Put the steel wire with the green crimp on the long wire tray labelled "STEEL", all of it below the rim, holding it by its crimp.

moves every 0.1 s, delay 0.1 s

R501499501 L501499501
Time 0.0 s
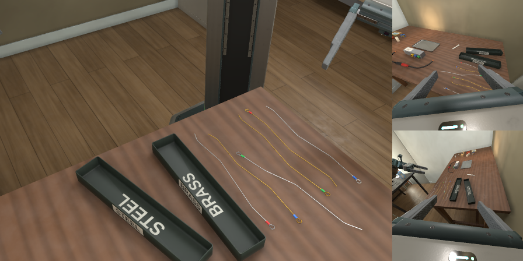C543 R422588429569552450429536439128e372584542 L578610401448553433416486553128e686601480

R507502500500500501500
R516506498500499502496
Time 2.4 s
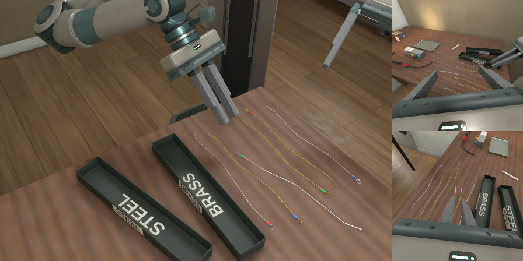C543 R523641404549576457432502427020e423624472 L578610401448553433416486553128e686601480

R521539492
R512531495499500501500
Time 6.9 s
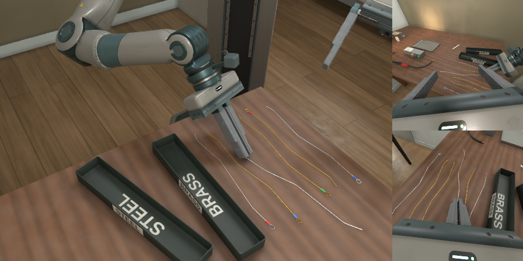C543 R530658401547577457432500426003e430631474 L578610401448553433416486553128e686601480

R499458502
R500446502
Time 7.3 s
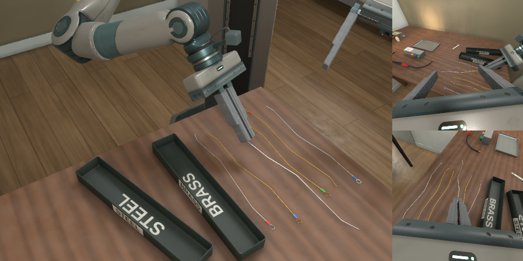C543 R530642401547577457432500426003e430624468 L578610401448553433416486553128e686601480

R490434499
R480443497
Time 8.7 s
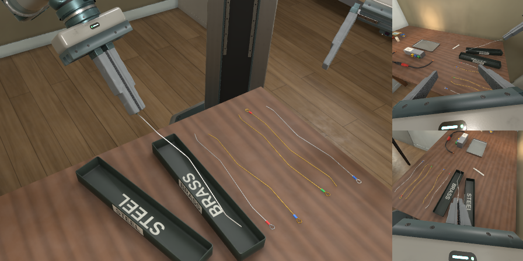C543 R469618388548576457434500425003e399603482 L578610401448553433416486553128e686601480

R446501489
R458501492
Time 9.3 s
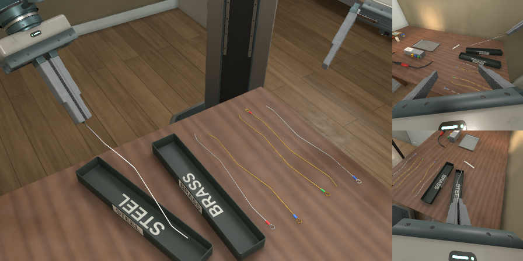C543 R451618384548576457433500425003e394601487 L578610401448553433416486553128e686601480

hold
hold
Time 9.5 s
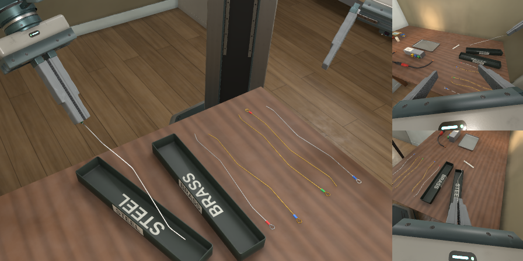C543 R451618384548576457433500425003e394601487 L578610401448553433416486553128e686601480

hold
hold
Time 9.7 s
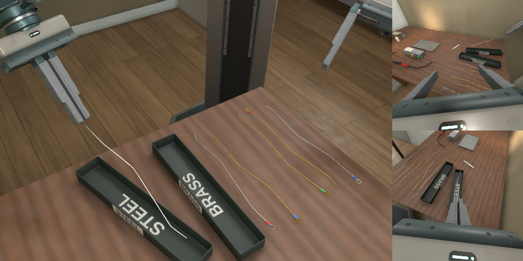C543 R451618384548576457433500425003e394601487 L578610401448553433416486553128e686601480

hold
hold
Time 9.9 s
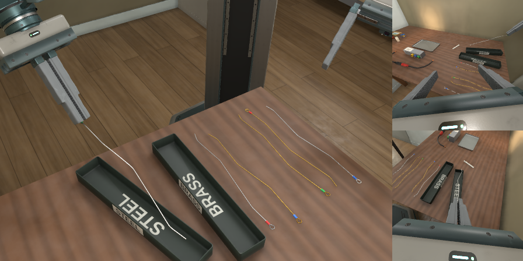C543 R451618384548576457433500425003e394601487 L578610401448553433416486553128e686601480

hold
hold
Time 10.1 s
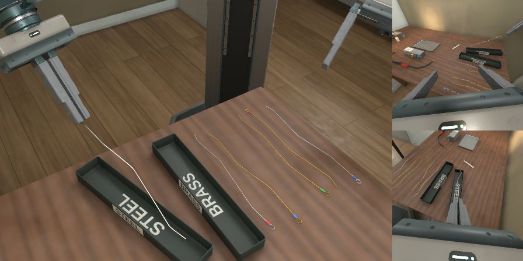C543 R451618384548576457433500425003e394601487 L578610401448553433416486553128e686601480

hold
hold
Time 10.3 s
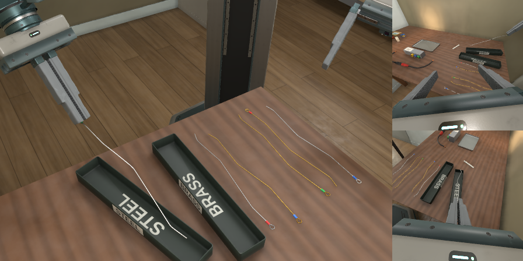C543 R451618384548576457433500425003e394601487 L578610401448553433416486553128e686601480

hold
hold
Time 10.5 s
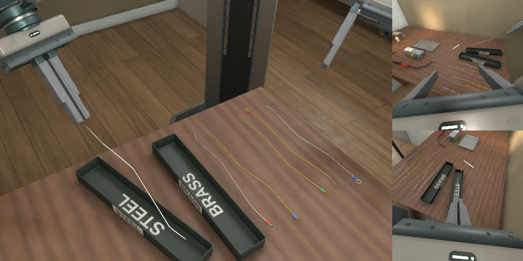C543 R451618384548576457433500425003e394601487 L578610401448553433416486553128e686601480

hold
hold
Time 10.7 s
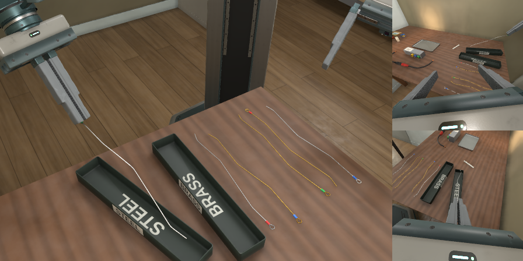C543 R451618384548576457433500425003e394601487 L578610401448553433416486553128e686601480

hold
R500508501501500501500
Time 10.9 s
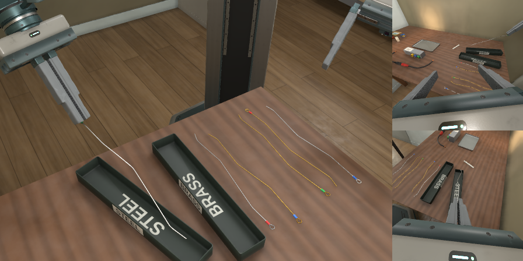C543 R451618384548576457433500425003e394601487 L578610401448553433416486553128e686601480

R500517501502499502500
R501531501503499503500
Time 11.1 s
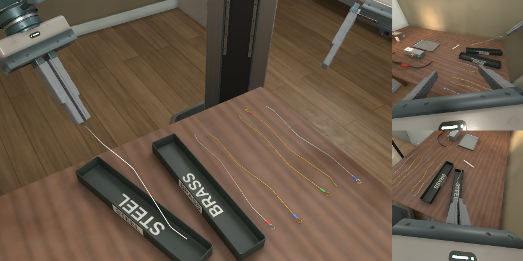C543 R451621384547577458434500425003e395602486 L578610401448553433416486553128e686601480

R501541500503499504500
R501549501504499505500
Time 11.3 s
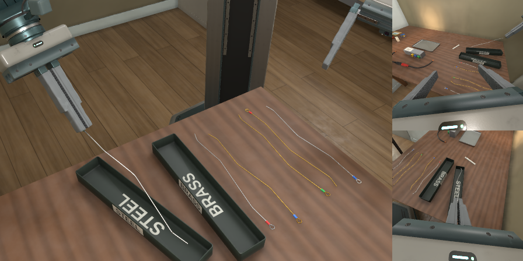C543 R451627383546579460434500425003e396603486 L578610401448553433416486553128e686601480

R501553501504499505500
R500555501503500504500
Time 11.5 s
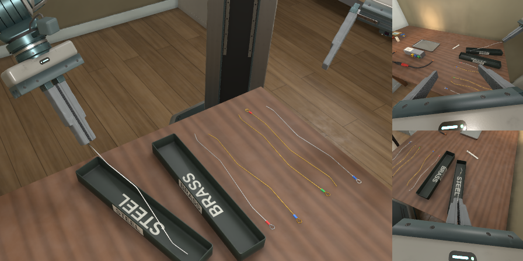C543 R452636383544581462435500424003e397606486 L578610401448553433416486553128e686601480

R500555501
R499549501
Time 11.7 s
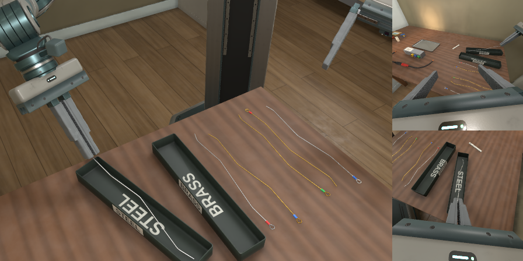C543 R452646383543583463435500424003e398610487 L578610401448553433416486553128e686601480

R500541501500500501500
R500530501
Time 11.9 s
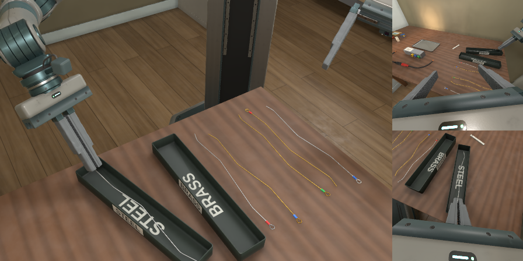C543 R452653383542583463435500424003e399613488 L578610401448553433416486553128e686601480

R500520501
R500510501500500500500
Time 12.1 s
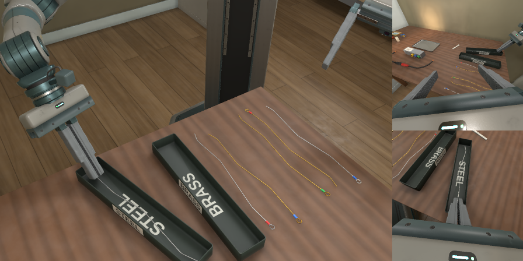C543 R452658383542583463435500424003e400614489 L578610401448553433416486553128e686601480

hold
hold
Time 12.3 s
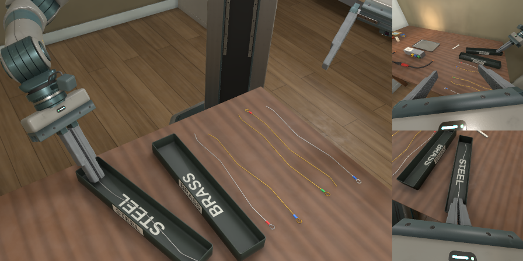C543 R452659383542583464435500424003e400615489 L578610401448553433416486553128e686601480

hold
R500499501500500500511
hold
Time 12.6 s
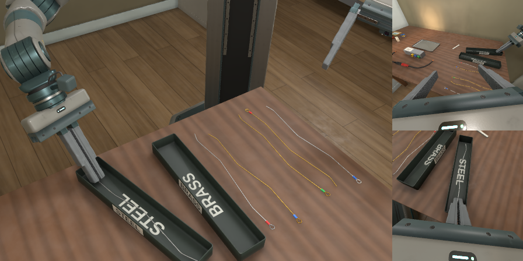C543 R452659383542583464435500424003e400615489 L578610401448553433416486553128e686601480

hold
hold
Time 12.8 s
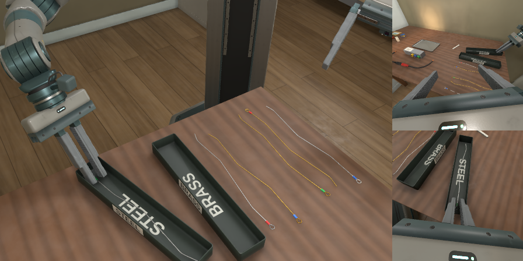C543 R452659383542583464435500424014e400615489 L578610401448553433416486553128e686601480

R500497501
R500490501
R500480501500500500503
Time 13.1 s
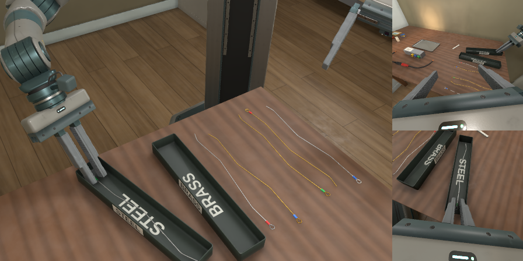C543 R452659383542583464435500424014e400615489 L578610401448553433416486553128e686601480

R499464502499500499500
R498451503498500498534
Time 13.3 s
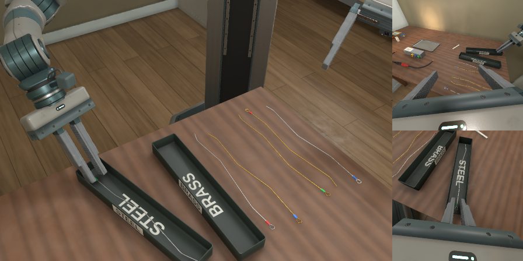C543 R452655383542583464435500424017e399613488 L578610401448553433416486553128e686601480

R493444507497500496500
R487443512495500494522
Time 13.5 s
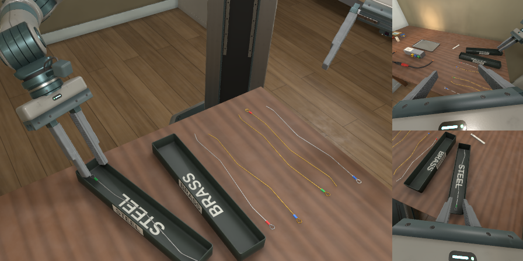C543 R451647384543582462435500424051e397609489 L578610401448553433416486553128e686601480

R484452514495500493500
R485462514495500494500
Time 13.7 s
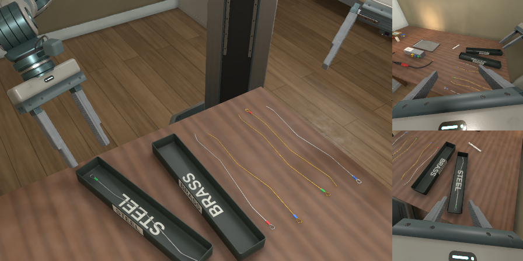C543 R449637386546579460434500425069e393607492 L578610401448553433416486553128e686601480

R491477510
hold
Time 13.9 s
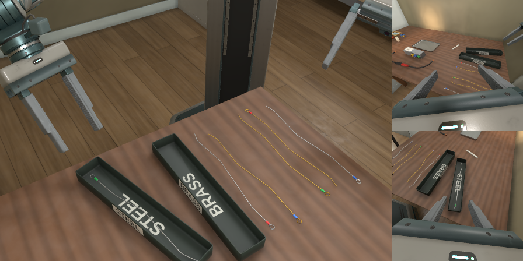C543 R446631388548577458434500425069e391605495 L578610401448553433416486553128e686601480

R499496502
R500499501500500499500
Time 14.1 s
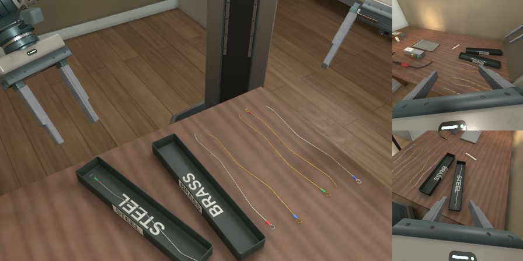C543 R446630389549576457434500425069e391605495 L578610401448553433416486553128e686601480

hold
hold
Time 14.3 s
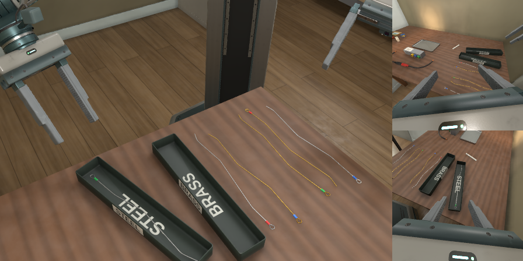C543 R446630388549576457434500424069e391605495 L578610401448553433416486553128e686601480

hold
R500499501
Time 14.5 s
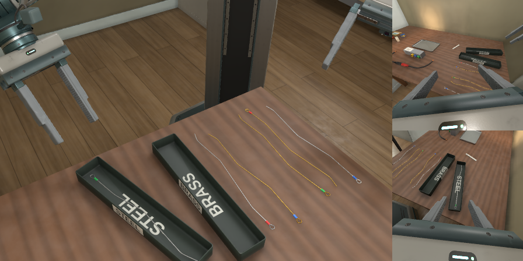C543 R446630389549576457434500425069e391605495 L578610401448553433416486553128e686601480

hold
hold
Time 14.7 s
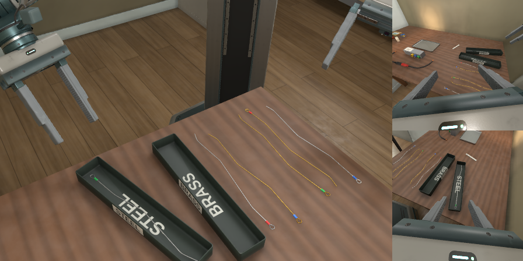C543 R446630389549576457434500425069e391605495 L578610401448553433416486553128e686601480

hold
hold
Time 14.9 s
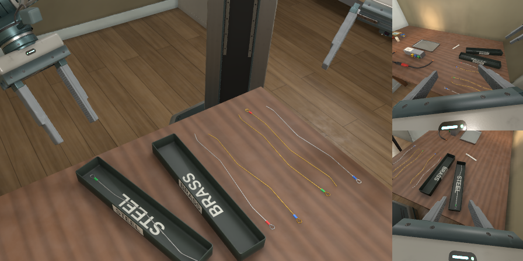C543 R446630389549576457434500425069e391605495 L578610401448553433416486553128e686601480

hold
hold
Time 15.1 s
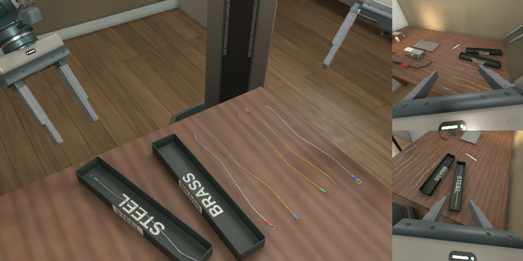C543 R446630389549576457434500425069e391605495 L578610401448553433416486553128e686601480

done
